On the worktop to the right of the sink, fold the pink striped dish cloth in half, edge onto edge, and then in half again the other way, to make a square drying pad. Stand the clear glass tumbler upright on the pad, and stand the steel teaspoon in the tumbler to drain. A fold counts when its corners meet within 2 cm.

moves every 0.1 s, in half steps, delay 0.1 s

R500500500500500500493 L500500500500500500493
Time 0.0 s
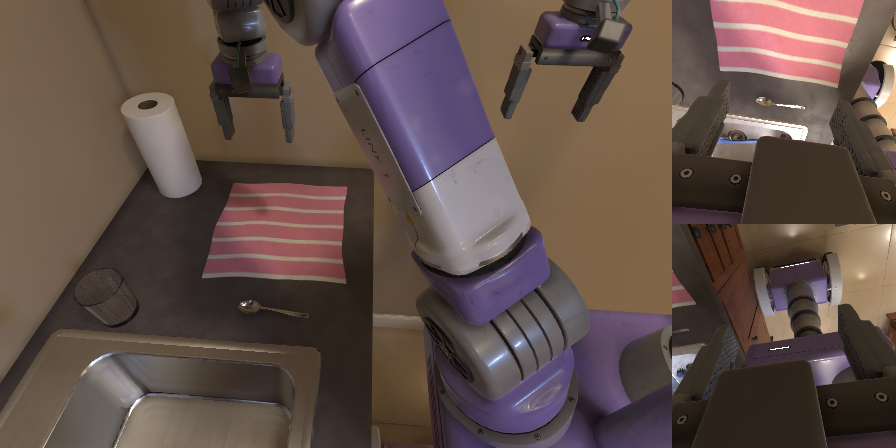C548 R574574371500600500600500492094e623504316 L464591383500600500600500492094e496512318

R488512498500492500500 L494510495500492500500
R468532494500482503483 L485526490500480500483
R447552492500468503500 L476544485500468500500
R432566490500460503500 L469554481500458500500
R424576488502454504500 L466558479500454500500
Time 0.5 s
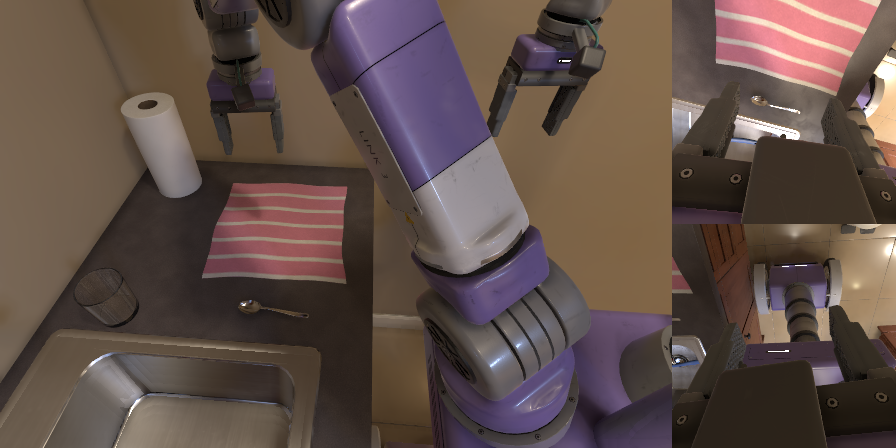C548 R566582370499600500600501509077e620505318 L461598380500600500600500510077e495513318

R422576486502452504500 L467560477500454500500
R422576486502452504500 L467558477500454500500
R424576488503454505500 L466558479500452500500
R424576488503454505500 L467560480500452500500
R424576488503454505500 L468558478500454500500
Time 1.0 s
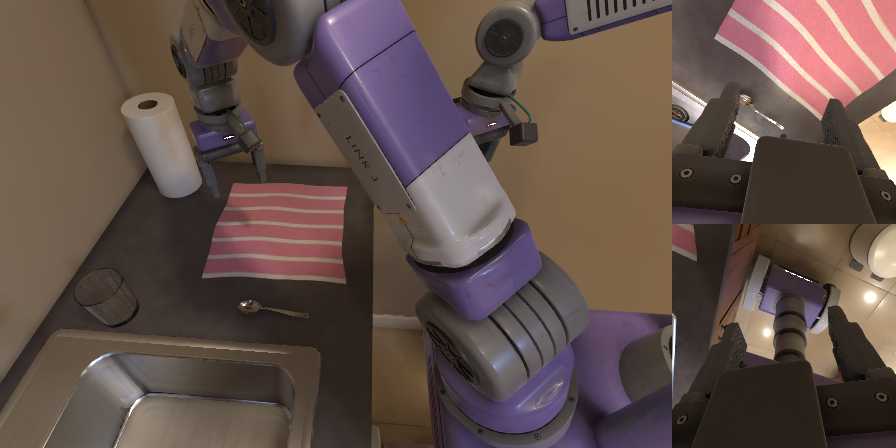C548 R545603366495600500586504551077e607512329 L451614374500600500586500552077e491517322

R424576488503454505500 L467558477500454500500
R422576486503452505500 L467558477500454500500
R422576486505452504500 L466558479502454501500
R424576488505454504500 L466558479502454501500
R424576488506454505500 L467558477500454500500
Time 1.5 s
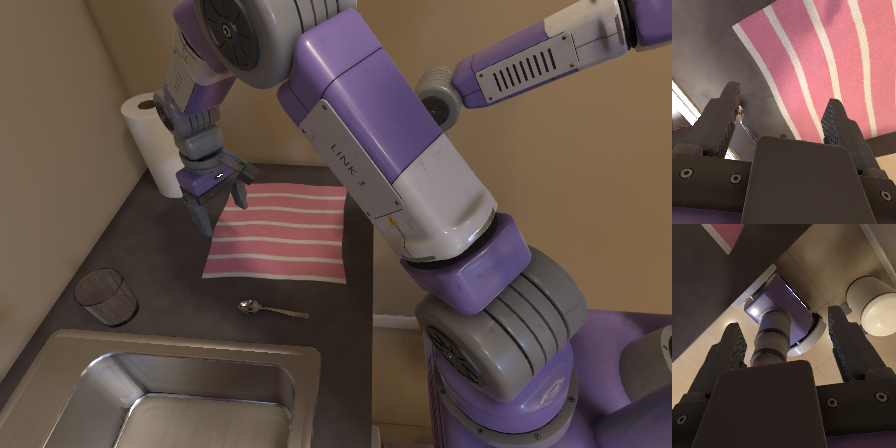C548 R524624363491600500555505583077e591525338 L442630368500600500556500583077e485524326

R424576488506454505489 L468558478500454500489
R424574488506454505500 L467558480500454500500
R424574488506454505483 L466558479500454500483
R434564488505460504500 L470552480500460500500
R451550493505470504500 L479540485500470500500
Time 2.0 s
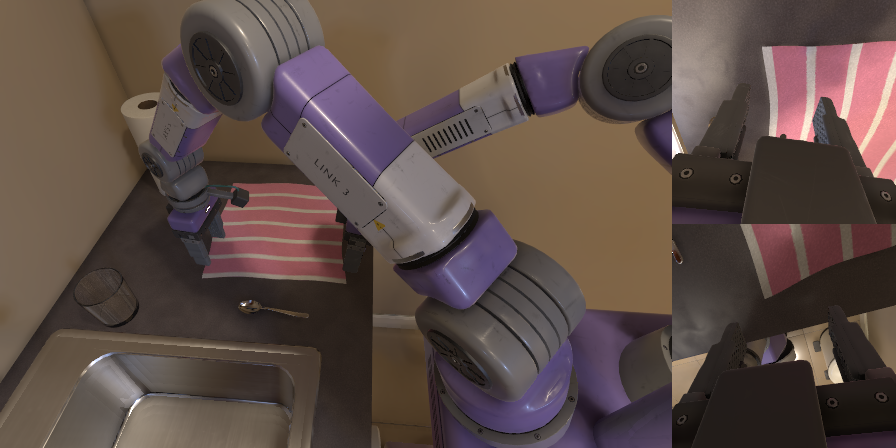C548 R504644359487599500515502599073e574545342 L433645362500600500515500599060e479535331

R470528495503482503500 L488524492500482500500
R488512498 L495508496499492502500
L498500499
hold
hold
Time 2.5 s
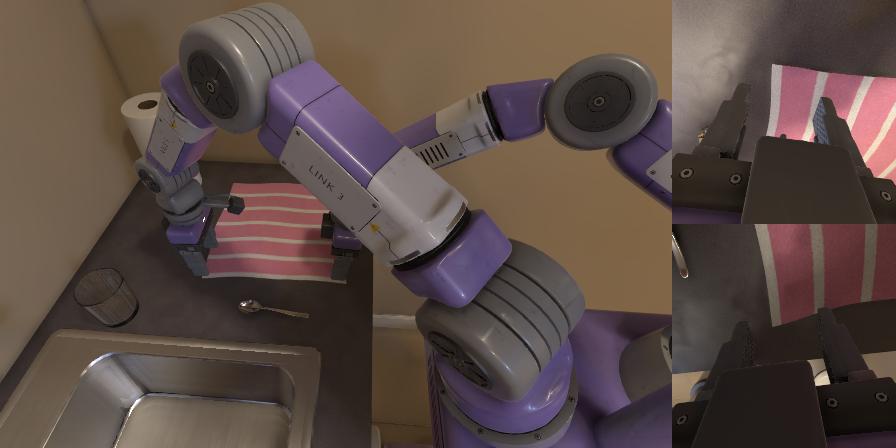C548 R498650358486599500504500600060e568553341 L431650361500600500504500600060e477539333

hold
R498516499500500500464 L497518500500500500464
R497534497 L494534500
R494542498 L494542500500502500500
R496540499500502500500 L494540500
R498534499 L497536500
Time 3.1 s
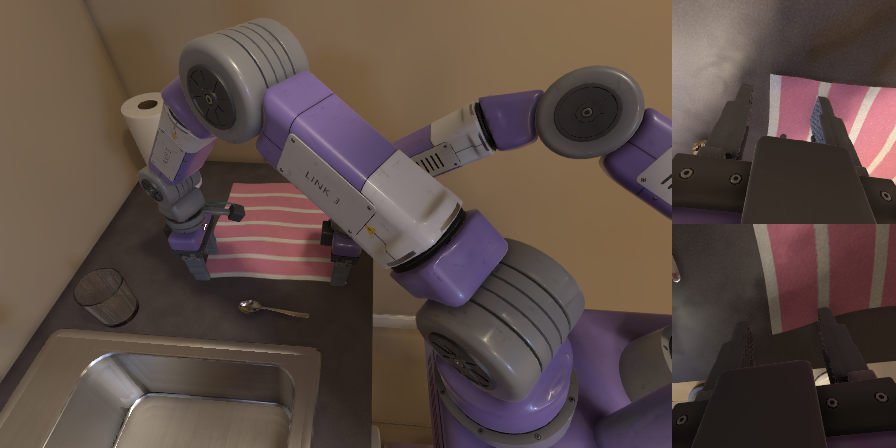C548 R497655358486599500504500600060e567557341 L430656361500600499504501600048e475543334

R498528499 L500528500
R500518500 L500516500
hold
hold
R501506498500500500492 L503506500501500498492
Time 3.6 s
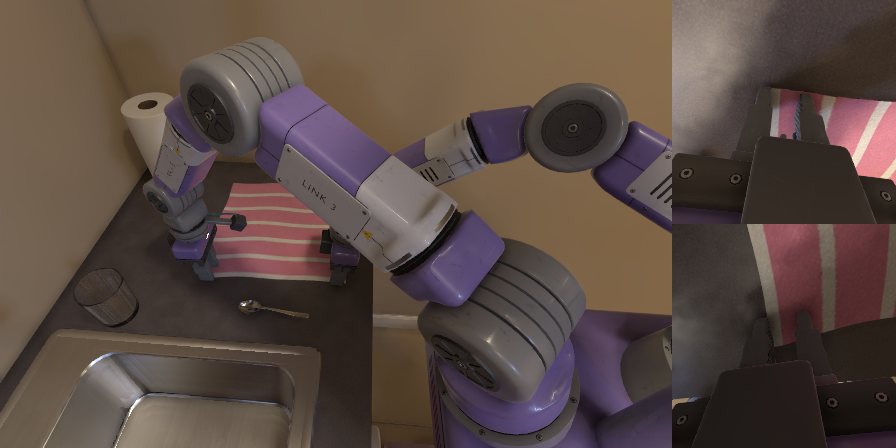C548 R497660358486599501505500600024e565561341 L430661361499600500505500600024e474547335

R501504498500500500490 L501504498500500500490
R500504500498500499490 L500504500498500499490
hold
R501504498500500500495 L503504500500500500490
L501504498500500500495
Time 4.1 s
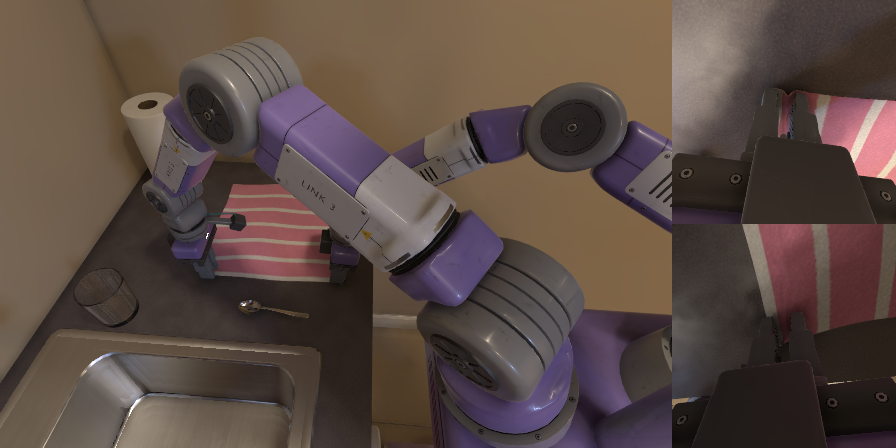C548 R497660358486599501505500600014e565561341 L430661361500600500505500600014e473547335

R501504498500500500495
L501504498498500499495
R502504501498500499497
hold
hold
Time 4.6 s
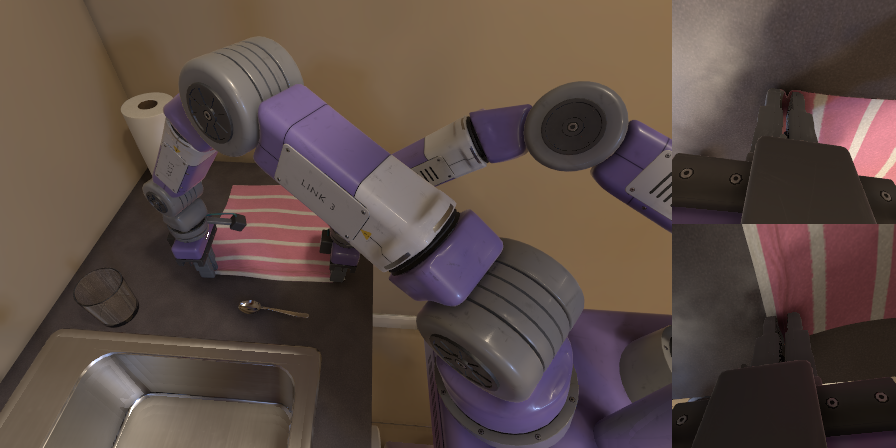C548 R497660358486599501505500600008e565560341 L430661361500600500505500600009e474547335

R501504498
hold
R501504498501498498506
hold
R503504500498500499500
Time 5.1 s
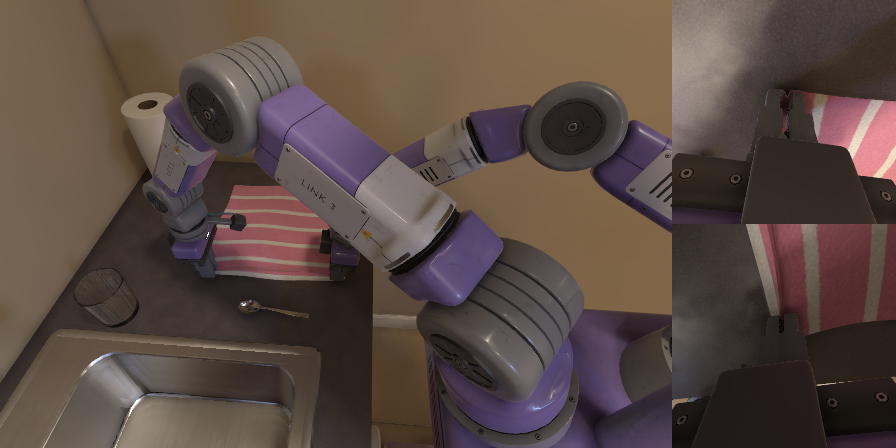C548 R497660358486599501504499600002e565560341 L430661361500600500505500600009e474547335

hold
R502504501
hold
R502504501500500500495 L500504500500500500495
hold
hold
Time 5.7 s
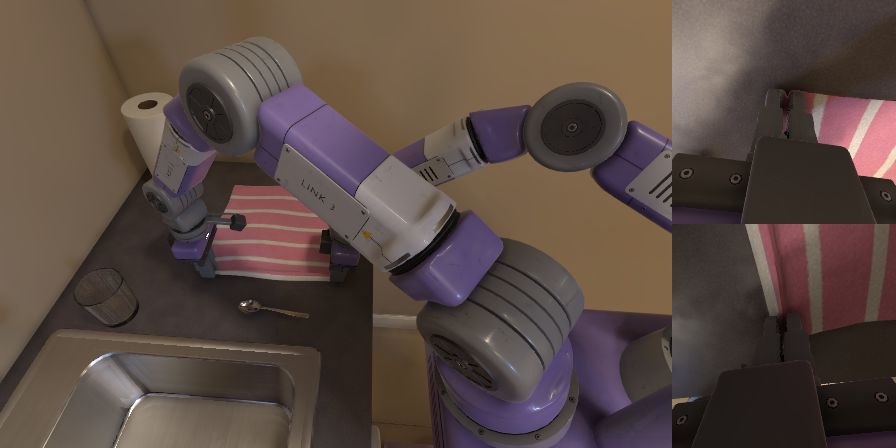C548 R497660358486599500505500600007e566561341 L430661361500600500505500600009e474547335

hold
hold
hold
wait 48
R501484490 L501484490
R500462479 L500460479
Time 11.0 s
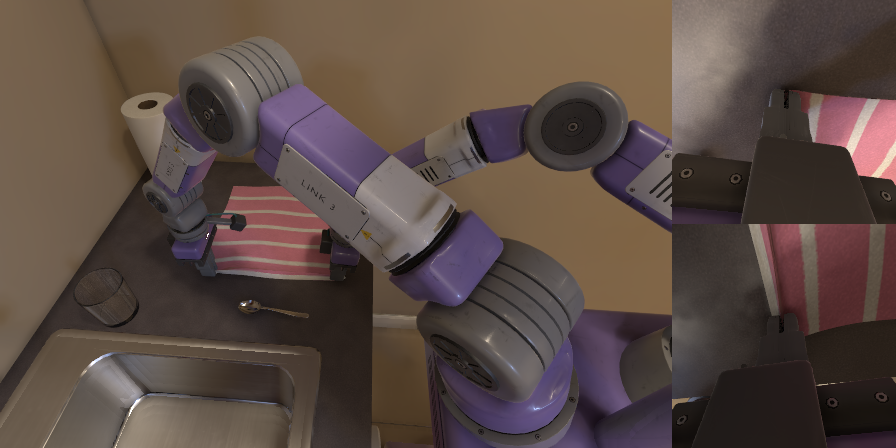C548 R497660358486599501505500600002e566561341 L430661361500600500505500600002e474547335

R500440469 L497438469
R500430463500500500500 L500428463
R500426463 L498426462
R499428465 L499426465
R497426469500500500500 L496424471
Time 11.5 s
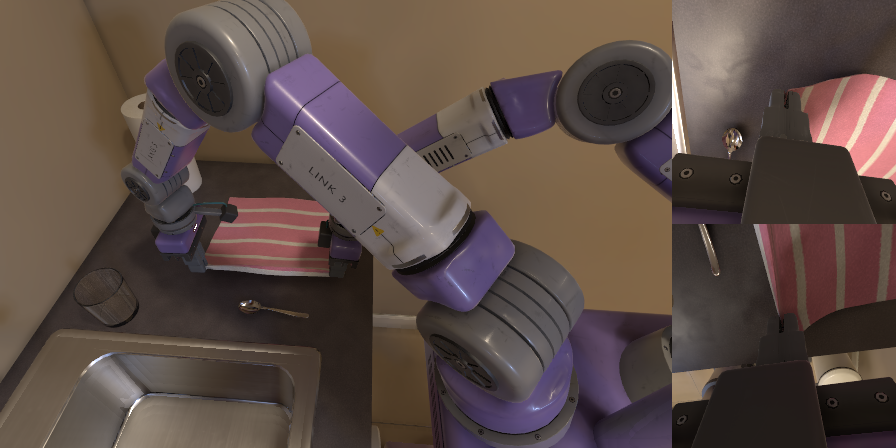C548 R497645350485599501505500600002e568547337 L430645353500600500505500600002e477534328

R500428479 L499426483
R500442516499500504500e526478509 L502444520
R503464555499500507500 L502468559
R501492582499500507500 L503498584
R500516587501500508500 L503520586
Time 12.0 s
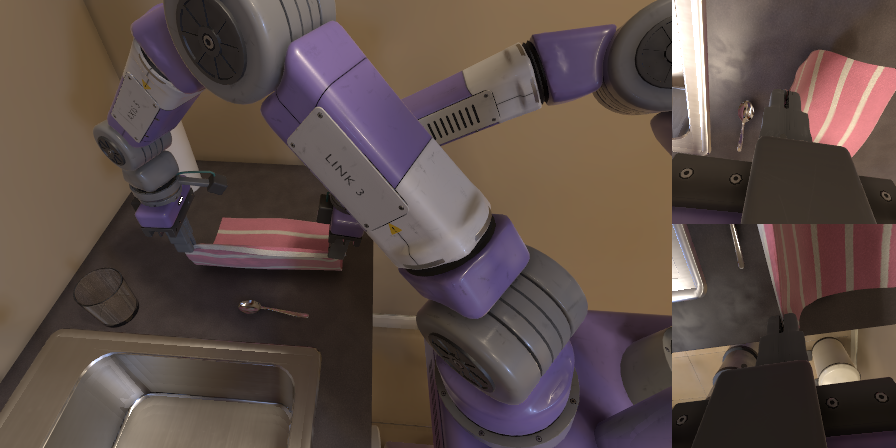C548 R497628351482598501505500600002e573539337 L430629354500600500505500600002e482526324

R501534577501500508500 L502536575
R501544567502500507500 L501544567
R500554558502500507500 L502554562
R502558554502500507500 L502558557
R499550544500500506500 L502550544
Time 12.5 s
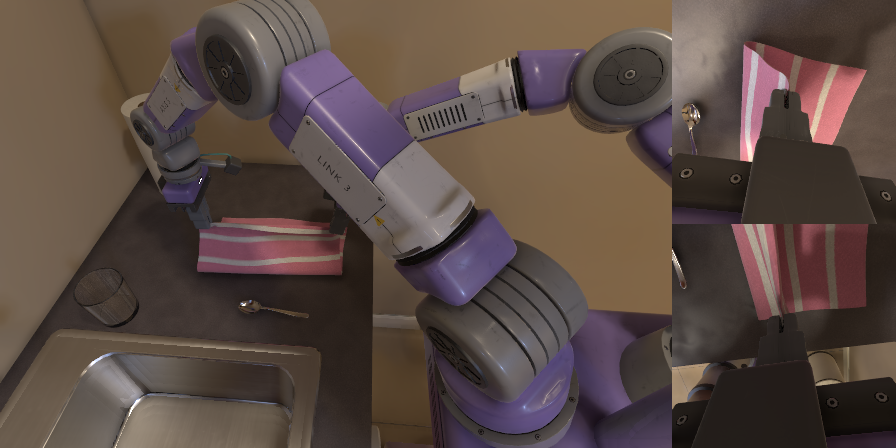C548 R497638370476597501504500600002e575551346 L430638375500600500505500600002e480539337

R500536531500500506500 L501536533
R500518516 L501520517
hold
R500500500
hold
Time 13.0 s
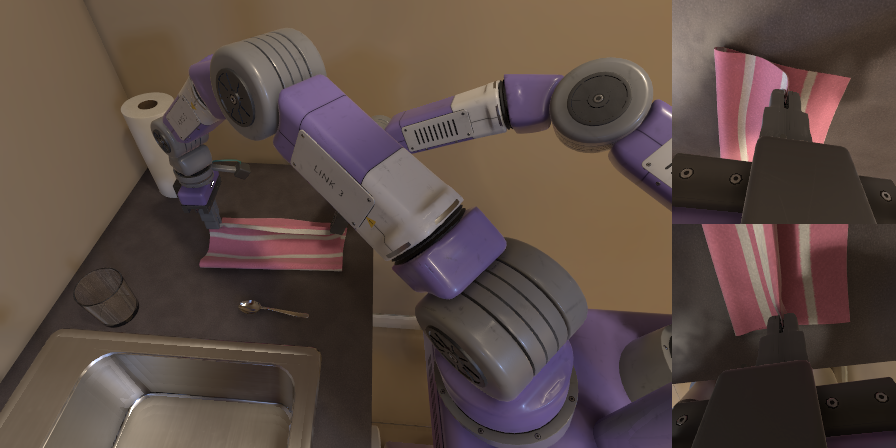C548 R497646378472596501504500600002e576559349 L431647382500600500505500600002e479547342

hold
R502512513500500497500 L500512516
R504526527500502497500 L503526531
R503536537500502497500 L505534541500502500500
R505536541500502497500 L505536544
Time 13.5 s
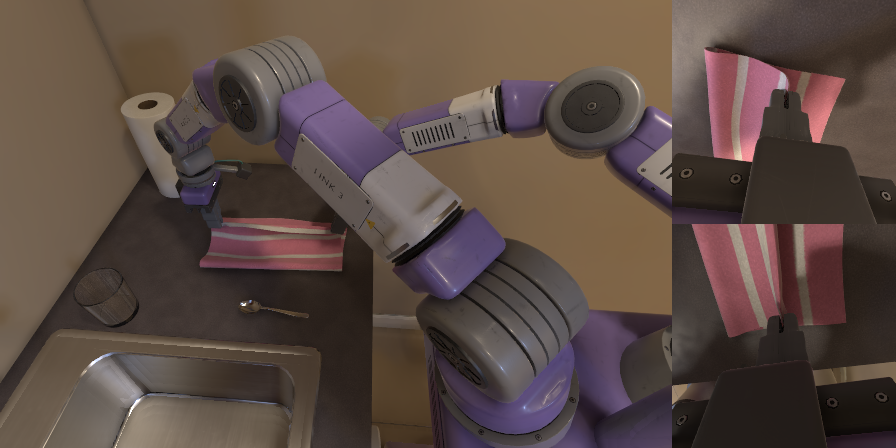C548 R497648380473596501505500600002e575562349 L431649385500600500505500600002e479551344

R504532535500502497500 L503532539500502500500
R504526527500502497513 L503526531500502500513
R501514514 L501514517
hold
R500500500 L499498502
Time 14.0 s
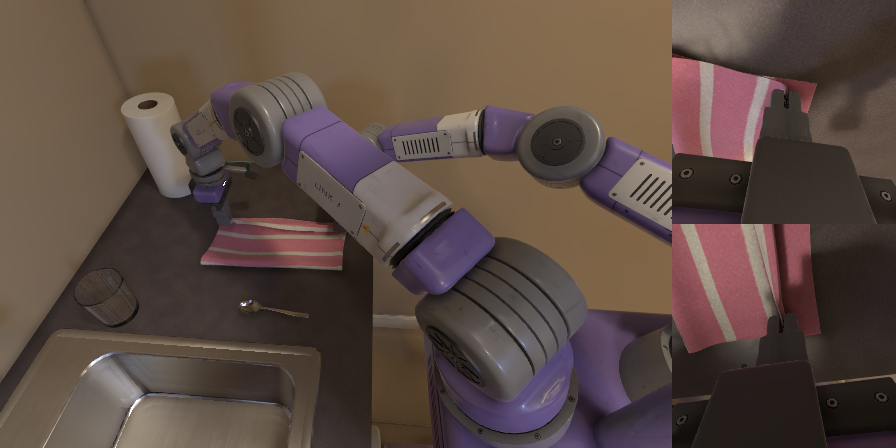C548 R498656388476597501506501600004e572574349 L432657394500600500506500600002e479562349

hold
hold
R500500500500500500515 L500502500500500500515
hold
hold
